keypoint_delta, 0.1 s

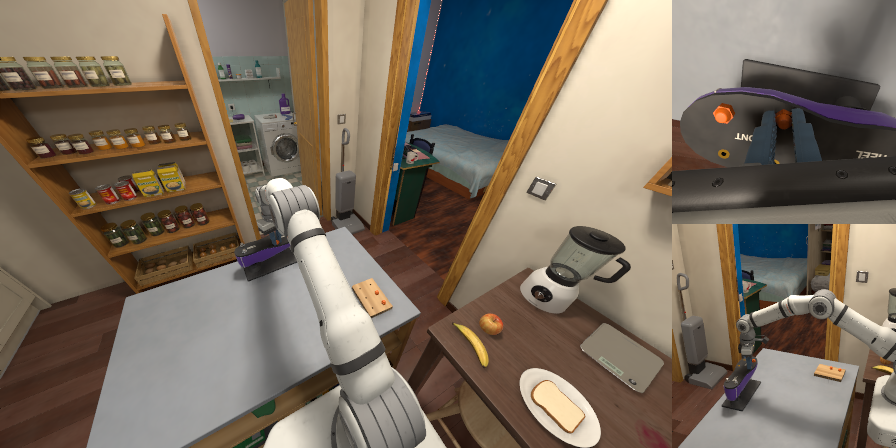R -253 641 716, 0 100 -1, -71 -1 -71, 15. Base. Camera 791, 0 61 79, 100 0 0

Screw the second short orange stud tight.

R501499500509501504490500496 B500500500
